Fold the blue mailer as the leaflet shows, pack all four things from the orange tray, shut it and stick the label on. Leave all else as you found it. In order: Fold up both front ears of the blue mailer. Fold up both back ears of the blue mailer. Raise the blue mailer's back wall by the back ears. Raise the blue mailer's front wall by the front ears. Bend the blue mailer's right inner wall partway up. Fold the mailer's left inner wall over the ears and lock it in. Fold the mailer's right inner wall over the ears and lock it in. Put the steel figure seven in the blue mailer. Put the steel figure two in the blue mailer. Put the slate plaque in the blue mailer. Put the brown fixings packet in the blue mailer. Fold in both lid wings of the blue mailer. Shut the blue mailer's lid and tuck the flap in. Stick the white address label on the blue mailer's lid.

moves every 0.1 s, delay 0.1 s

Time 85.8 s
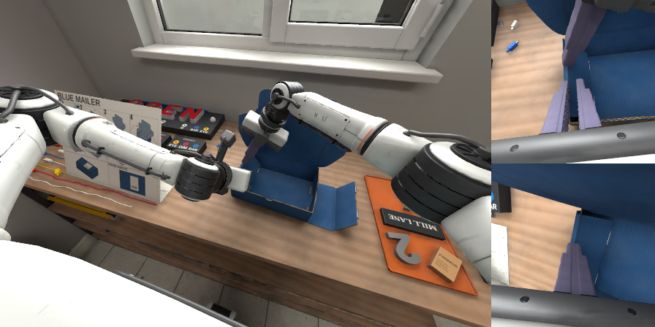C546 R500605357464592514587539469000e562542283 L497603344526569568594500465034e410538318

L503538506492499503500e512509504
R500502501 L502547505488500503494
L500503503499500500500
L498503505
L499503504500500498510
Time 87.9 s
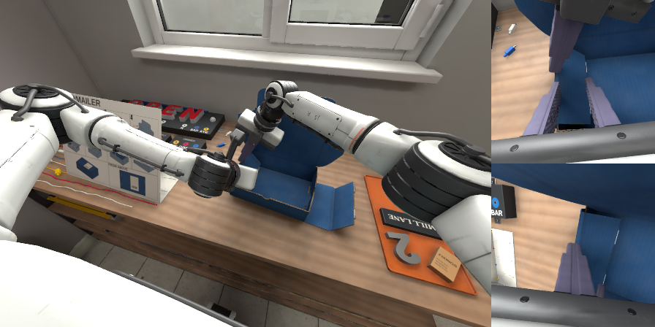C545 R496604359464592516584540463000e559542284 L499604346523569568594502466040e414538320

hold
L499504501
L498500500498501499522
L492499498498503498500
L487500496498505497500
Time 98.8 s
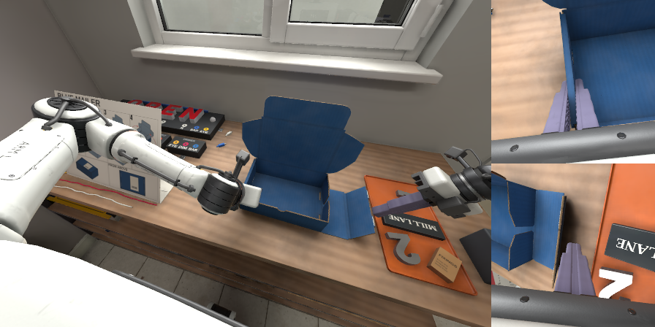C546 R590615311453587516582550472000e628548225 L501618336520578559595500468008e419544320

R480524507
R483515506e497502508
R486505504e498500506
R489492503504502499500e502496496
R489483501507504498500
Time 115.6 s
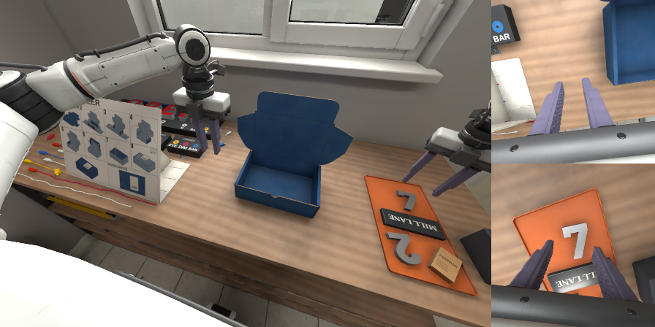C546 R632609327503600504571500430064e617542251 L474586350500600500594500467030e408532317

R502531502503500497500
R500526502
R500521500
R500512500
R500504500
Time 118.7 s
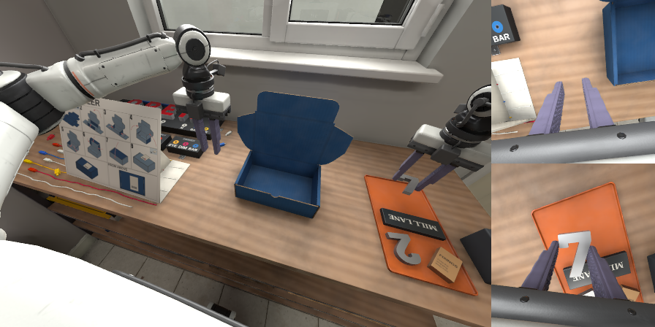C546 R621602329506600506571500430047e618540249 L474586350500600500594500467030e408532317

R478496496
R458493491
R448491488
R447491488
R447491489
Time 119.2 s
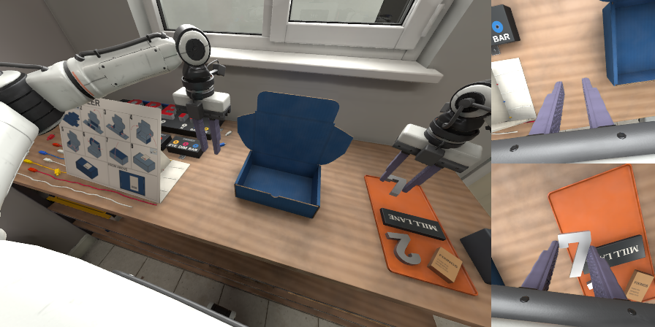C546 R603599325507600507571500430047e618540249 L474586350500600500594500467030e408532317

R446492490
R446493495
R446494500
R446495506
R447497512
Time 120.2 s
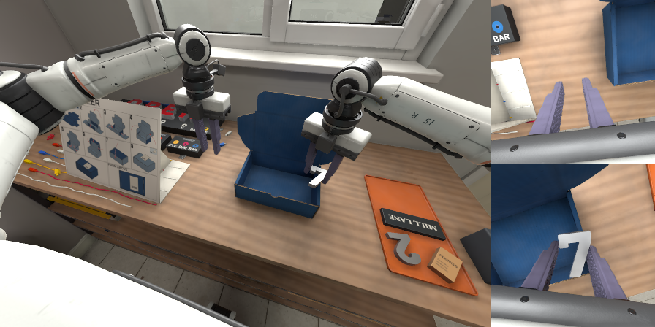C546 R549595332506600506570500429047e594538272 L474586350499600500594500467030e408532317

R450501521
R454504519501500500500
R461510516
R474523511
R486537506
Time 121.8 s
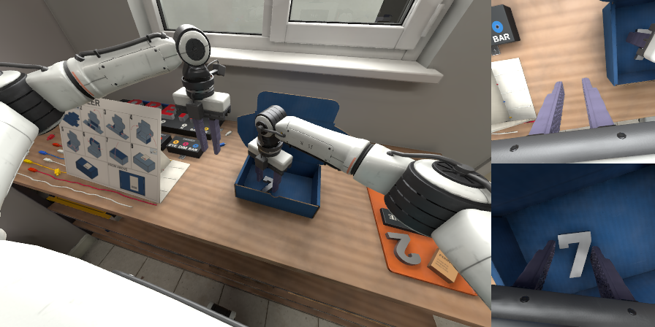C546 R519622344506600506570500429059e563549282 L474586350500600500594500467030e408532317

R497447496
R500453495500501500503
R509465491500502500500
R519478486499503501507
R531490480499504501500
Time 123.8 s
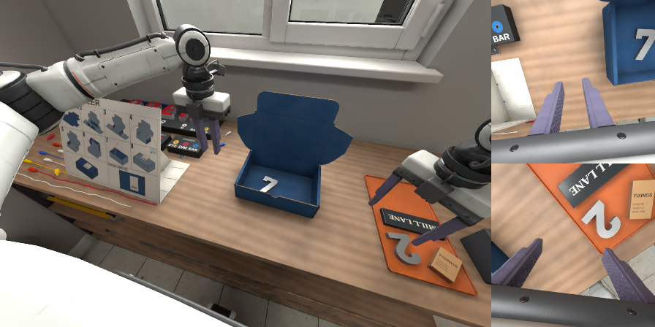C546 R592600296500600501540501409099e627541230 L474586350500600500594500467030e408532317

R526505484499503500500
R509502495
hold
hold
R499517500
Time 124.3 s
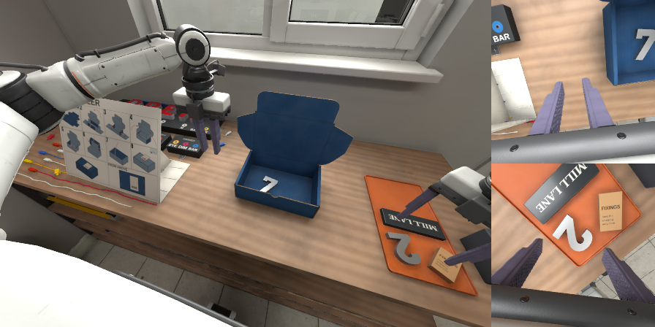C546 R604602288500600500535500406099e630541218 L474586350500600500594500467030e408532317

R499533501
R499536501
R500531501
R500526500
R500521500
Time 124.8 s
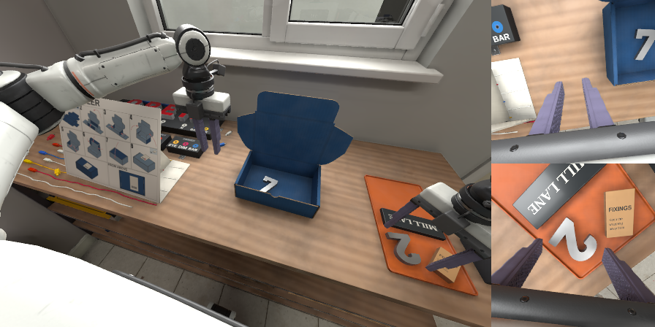C546 R603618289500600500535500406099e630547218 L474586350500600500594500467030e408532317

R500512500
hold
R500503499500501500495
hold
hold
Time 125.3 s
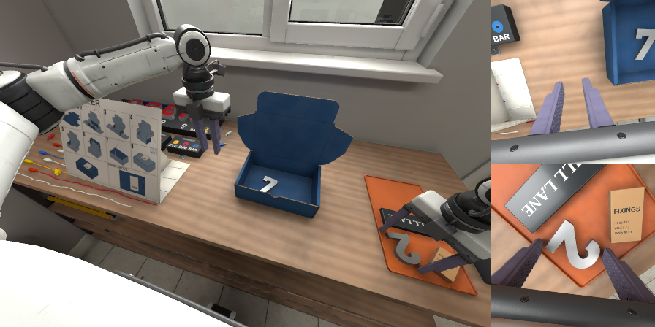C546 R603622289499600502535502406098e630547218 L474586350500600500594500467030e408532317

hold
hold
R500502499498500499495
hold
R500503499499500499495
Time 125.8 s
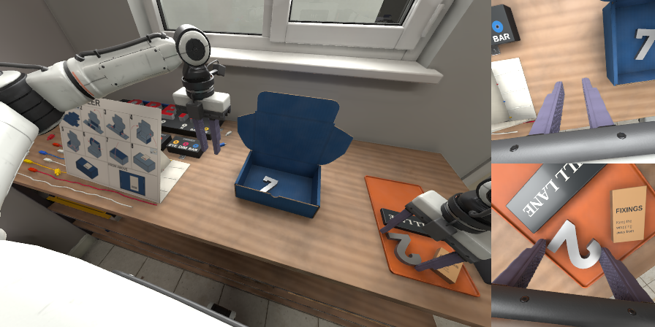C546 R603622289500600501535501406088e630548218 L474586350500600500594500467030e408532317

hold
R500503499499500500495
hold
R501503498499500500495
hold
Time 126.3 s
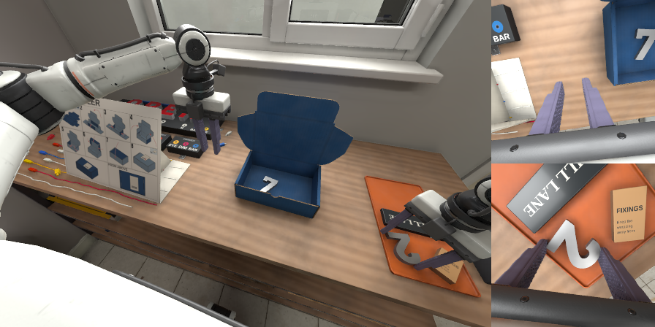C546 R603622289500600501535501406085e630548218 L474586350500600500594500467030e408532317

hold
R497480501
R491459504
R480452513
R473461518e494488529
R481478514
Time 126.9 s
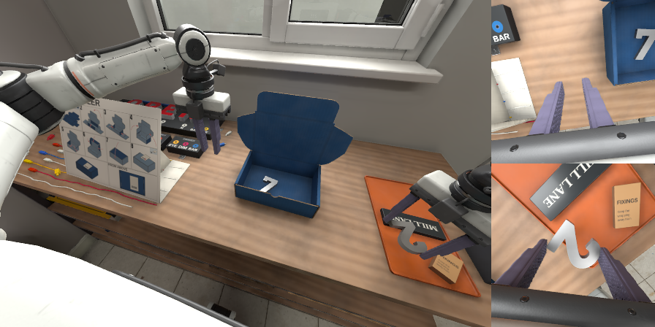C546 R596605294500600500535500406085e628543226 L474586350500600500594500467030e408532317

R493493505
hold
hold
R482494512500499500500
R464487524
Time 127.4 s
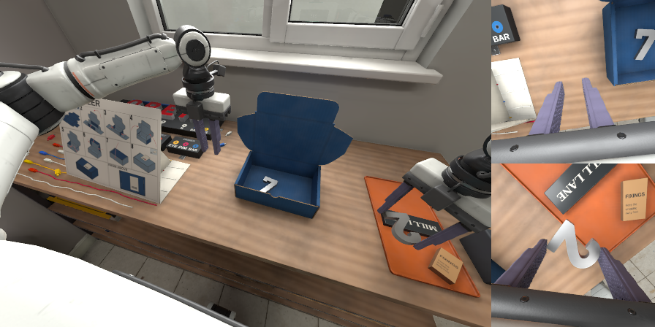C546 R593603296500600500535500406085e628543228 L474587350500600500594500467030e408532317

R457485530500499499500
R457487529500499500500
R457491528501498500500
R457493529
R456495530501499500500
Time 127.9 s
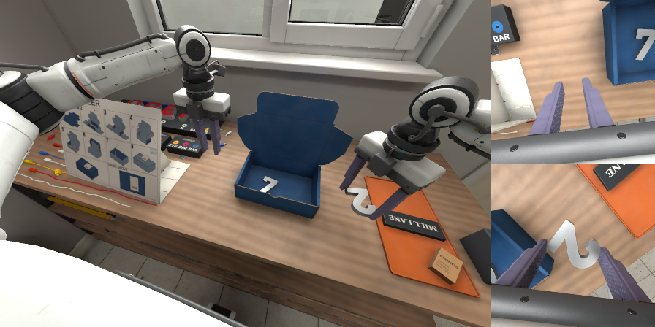C546 R568596313501600500537500407085e614541255 L474587350499600500594500467030e408532317

R456497530500499501500
R456499530500498501500
R457501529
R461505526501499500500
R468512522
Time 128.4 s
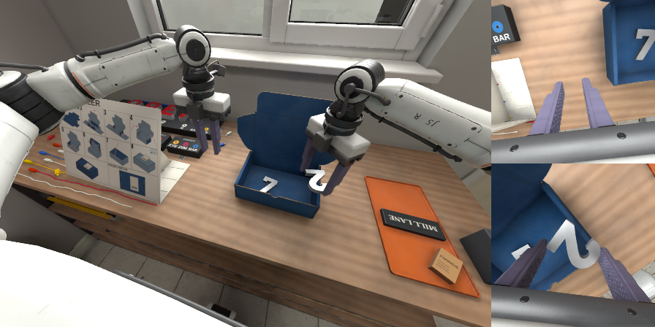C546 R545596329500600499539499408085e593540273 L474587350500600500594500467030e408532317

R479525515
R489537507501499500500
R497546503
R500548501
R500537500
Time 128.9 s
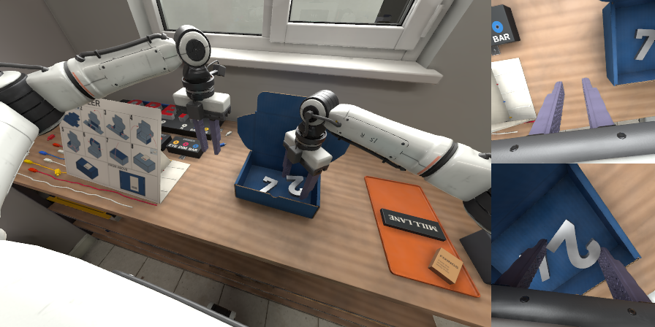C546 R539616334500600500540500408085e586549275 L474587350500600500594500467030e408532317

R500522500501500500512
R500510500
hold
hold
hold
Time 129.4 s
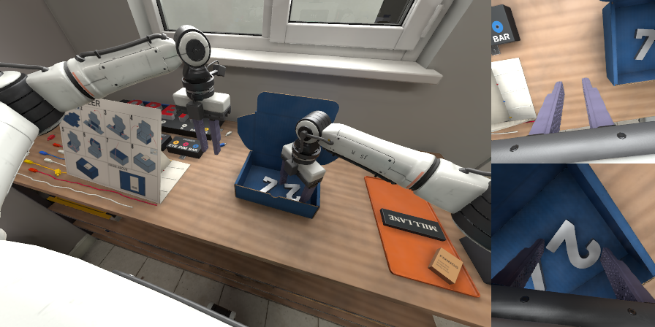C546 R539623334500600501540501408097e586552275 L474587350500600500594500467030e408532317

hold
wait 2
R500477500
R500454499
R501447499
R504454498499501500497
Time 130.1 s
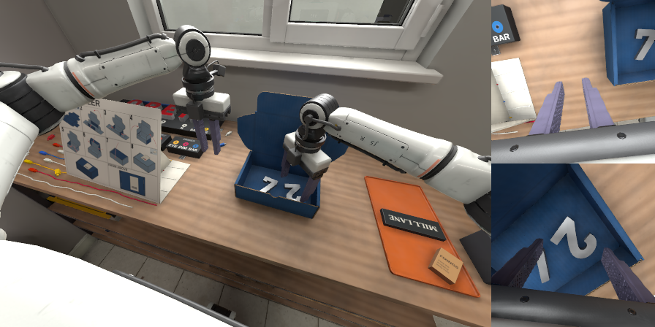C546 R539607334500600501540501408097e587544276 L474587350500600500594500467030e408532317

R511466496499503500497
R521478492500506500500
R534489486500509500500
R543496483499511500495
R548500481499512500495
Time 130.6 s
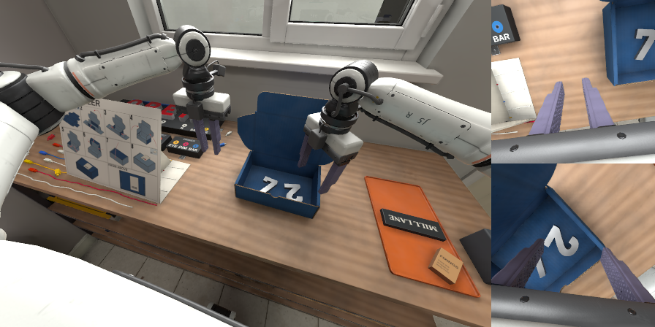C546 R553596328500600501528501404090e599539269 L474587350500600500594500467030e408532317

R550501480500513500495
R550501481500513500500
R550502482499513500496
R550504483499513500500
R551505485499513500497
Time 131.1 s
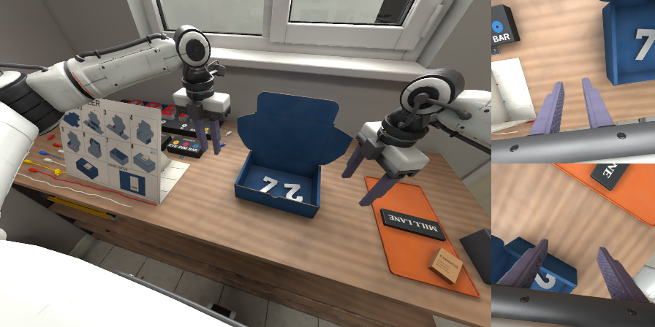C546 R580597317500600501503501400081e616541252 L474587350500600500594500467030e408532317

R551506486500513500500
R551507487500513500496
R551508487499513500500
R552507487499513500497
R552507487500513499500
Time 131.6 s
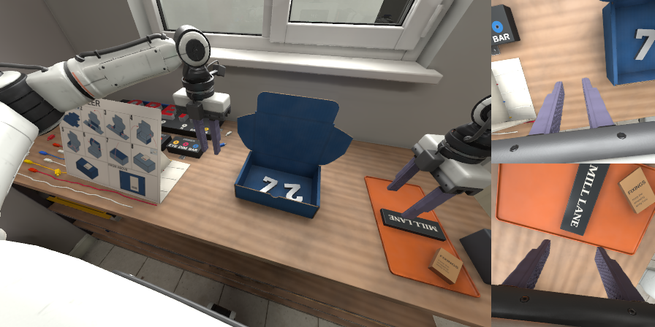C546 R608601309499600500479500402071e625542236 L474587350500600500594500467030e408532317

R548507488500512499500
R529505493500507499500
R509501498
hold
R499499500500500500500
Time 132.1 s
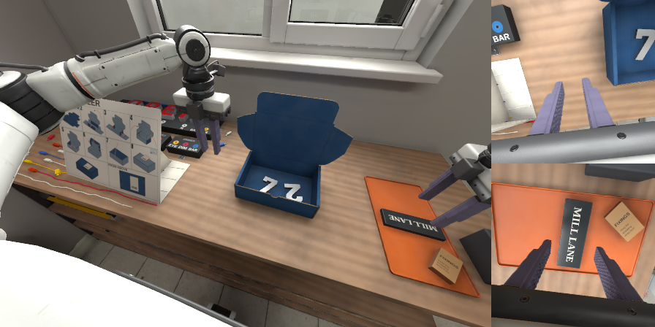C546 R621602306500600500468500405071e627542231 L474587350500600500594500467030e408532317

R500500500
R500503500500500500497
R500517500500501500497
R501532500
R502536500
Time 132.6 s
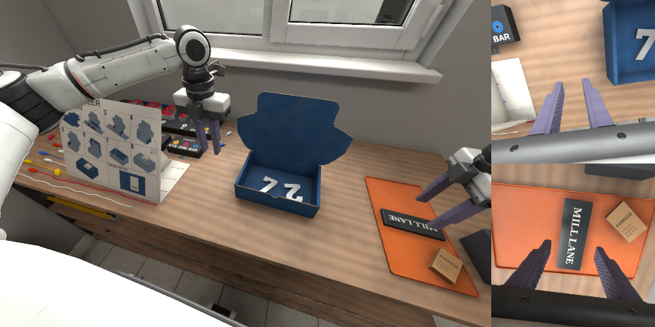C546 R622610306500600500467500406071e627545231 L474587350500600500594500467030e408532317

R501532500
R500526500
R500521500
R501512500
R500504500
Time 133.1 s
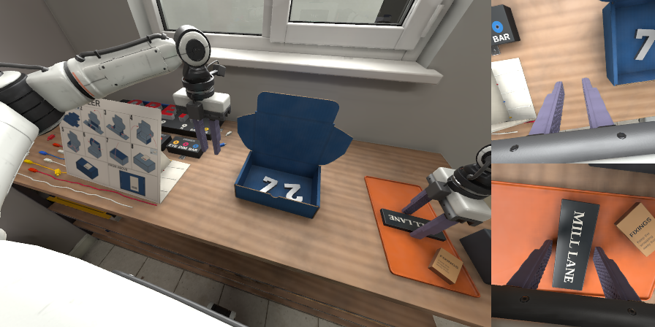C546 R622623306500600500467500406068e626549231 L474587350500600500594500467030e408532317

hold
R500500499500500500495
hold
hold
hold
R500500500500500500495
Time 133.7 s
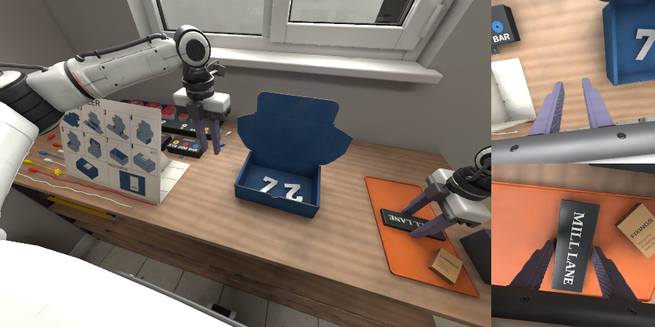C546 R622623306500600500467500406063e626549231 L474587350500600500594500467030e408532317

hold
R500500500500500500495
hold
R500500500500500500495
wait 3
R496477502
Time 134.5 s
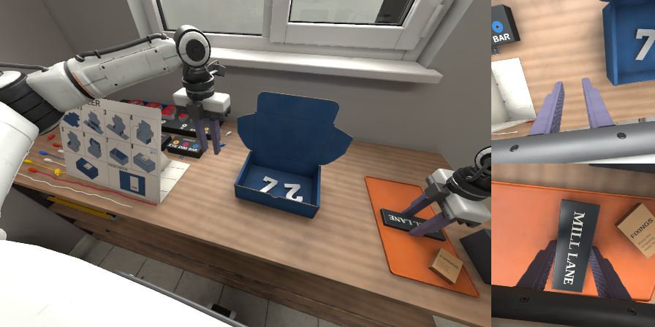C546 R622623306500600500467500406054e626549231 L474587350500600500594500467030e408532317

R490456504
R478450509
R469460511e495485517
R477477509e496489512
R492492503
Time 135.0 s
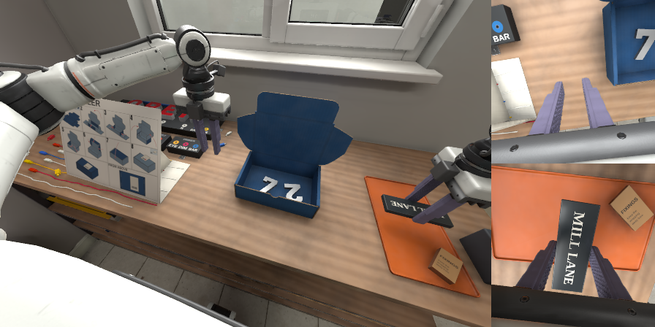C546 R612603309500600500467500406054e625542236 L474587350500600500594500467030e408532317

hold
hold
R479494504
R458489508
R449487510
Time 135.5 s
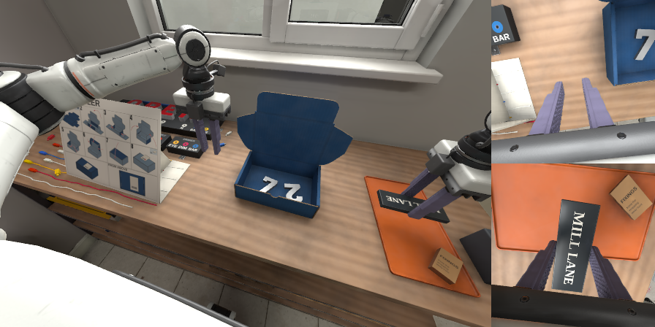C546 R608602310499600500467500406054e624542237 L474586350499600500594500467030e408532317

R450489509
R450490510
R450491512
R450492513
R451494515
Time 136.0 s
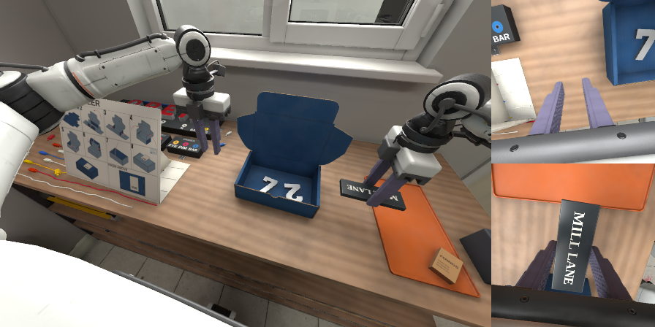C546 R581597316500600500467500406054e616541251 L474586350500600500594500467030e408532317

R452496517
R452497519
R453498520
R453499520
R453499520
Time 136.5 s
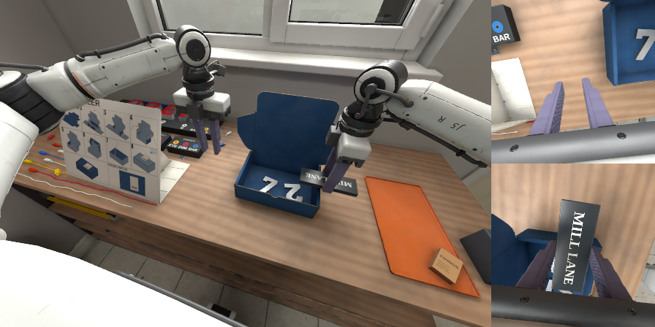C546 R552595327500600499467499406054e596540271 L474587350499600500594500467030e408532317

R453499520
R457503519
R463508516
R474520511
R485532507
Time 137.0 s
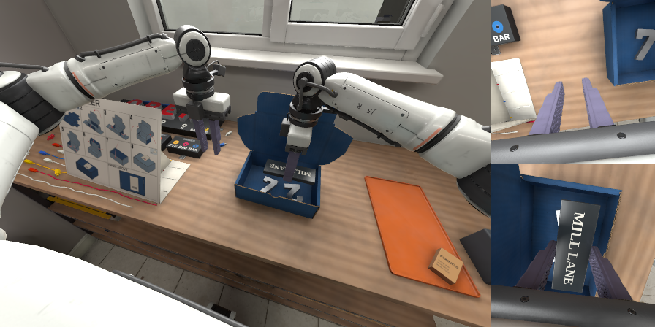C546 R529598337500600500467500406054e576540280 L474587350500600500594500467030e408532317

R494541503
R499544501
R501534500
R500521500500500500512
R500509500
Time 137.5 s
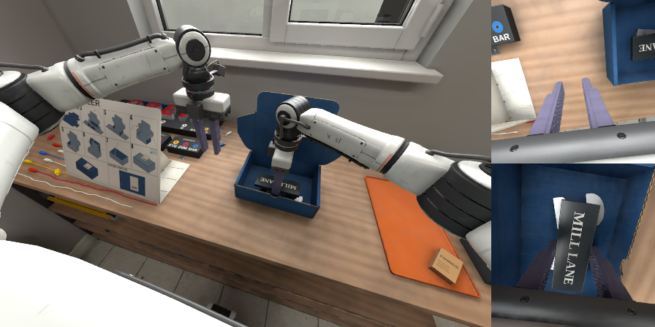C546 R527618339500600500467500406054e573550280 L474587350500600500594500467030e408532316

R500502499
hold
hold
R500500500
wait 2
R500477500
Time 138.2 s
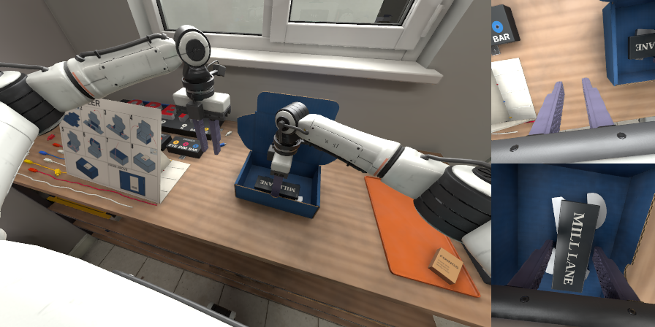C546 R527620339500600500467500406066e574550280 L474587350500600500594500467030e408532317

R500455500
R502450499
R505458496500499500500
R515471491500496500500
R526483485500493500500
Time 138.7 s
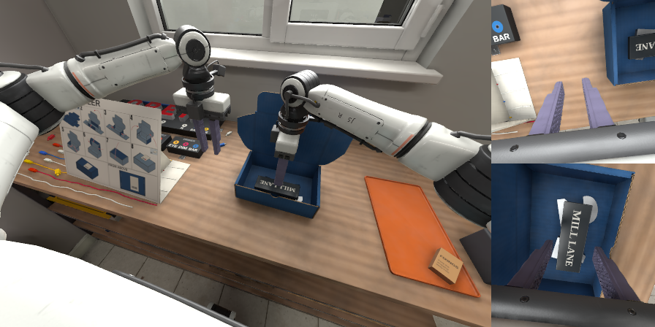C546 R528599338500600501468501405066e578539279 L474587350500600500594500467030e408532317

R536493479499490500500
R543498474499488500500
R546500472500487500500
R547500472500487500497
R547501472499487500500
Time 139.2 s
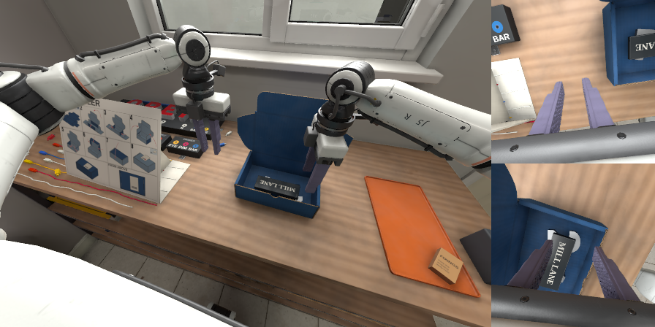C546 R550596324500600502489502401066e602540266 L474587350500600500594500467030e408532317

R547501472498487499500
R546501472499487499500
R546502473499487500500
R547503473499487500500
R547504472499487500500
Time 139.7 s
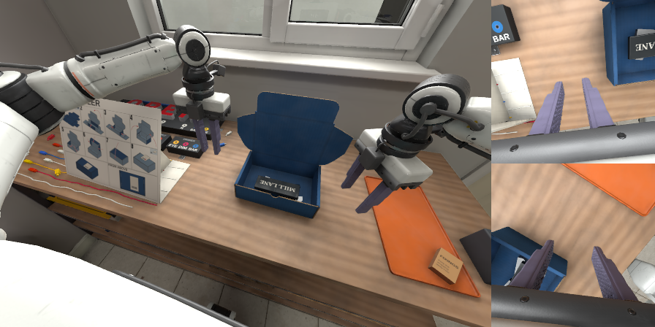C546 R575597309500600501514501401063e620541246 L474587350500600500594500467030e408532317

R546505472499488499500
R546506473499488499500
R546506473500487500500
R546506473500487500497
R546506472499487499500
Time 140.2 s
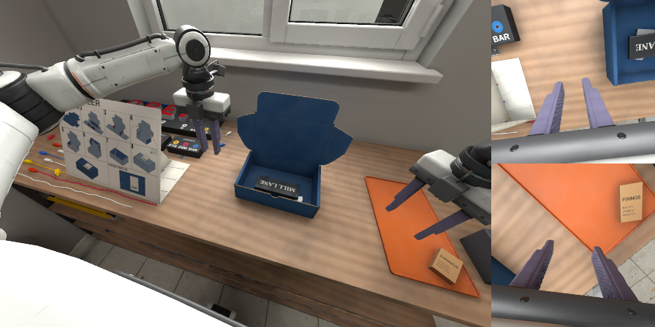C546 R600600293499600501537501407063e629541221 L474587350500600500594500467030e408532317

R546506473499487499500
R546506473500487500500
R543505474500488500500
R527503484500493499500
hold
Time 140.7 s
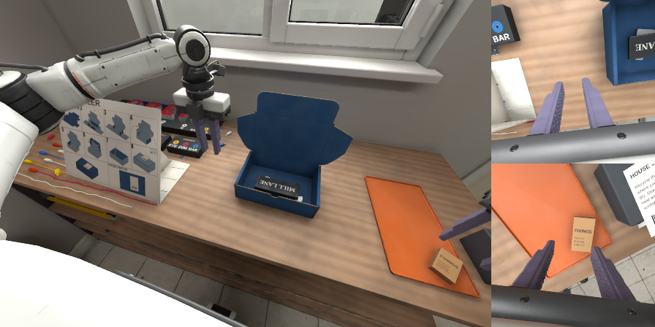C546 R622602280499600501556501417060e631540205 L474586350500600500594500467030e408532317

R500500500
hold
R500503500
R500517501499499500500
R501531501
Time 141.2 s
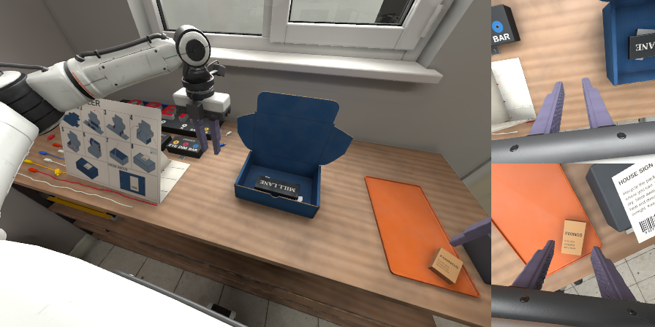C546 R625604279500600501558500418060e631541204 L474586350500600500594500467030e408532317

R501535500500499500500
R501532500
R501527500
R500521500
R500511500
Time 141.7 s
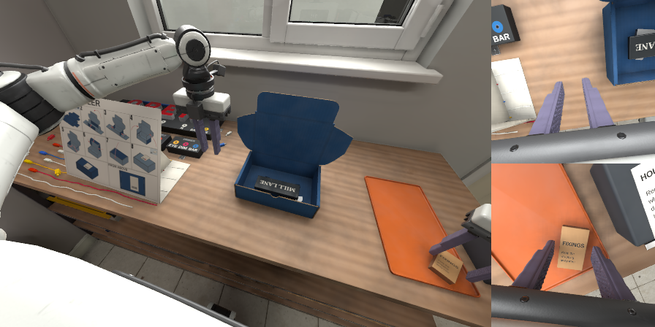C546 R625620278500600500559500419060e631544204 L474586350500600500594500467030e408532317

hold
R500500500
R500500500500500500497
hold
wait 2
R500500500500500500497
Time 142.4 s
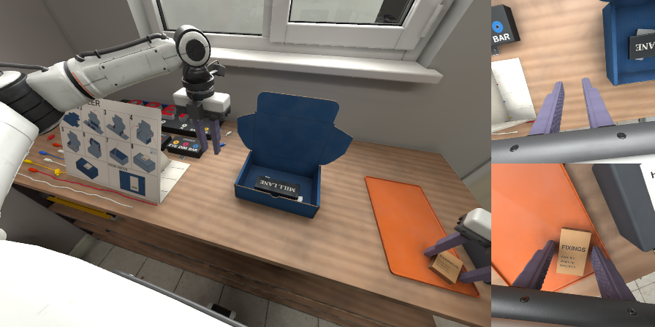C546 R625623278500600500559500419057e631545204 L474586350500600500594500467030e408532317

hold
R500500500500500500497
hold
R500500500500500500497
hold
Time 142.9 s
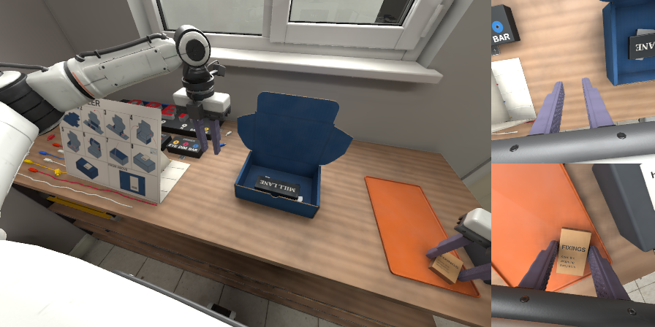C546 R625623278500600500559500419048e631545204 L474587350500600500594500467030e408532317

R500500500500500500497
hold
R500500500500500500497
hold
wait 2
R496477502
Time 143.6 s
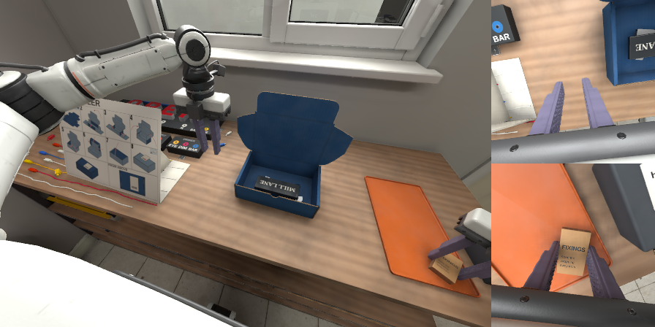C546 R625623278500600500559500419044e631545204 L474586350500600500594500467030e408532317

R491456506
R480453513e501489513
R472463517
R480479512
R493493504
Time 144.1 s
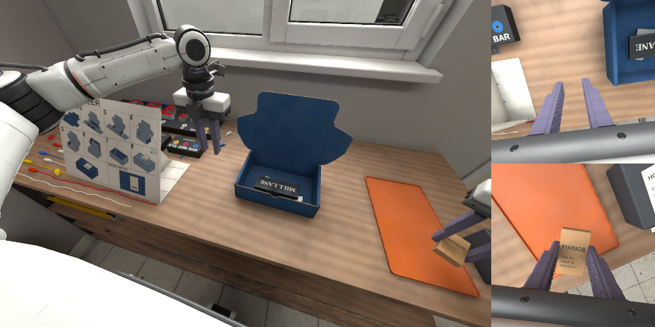C546 R616603284501600500559500419044e631540211 L474586350500600500594500467030e408532316

hold
hold
hold
hold
R482497511
R463494522
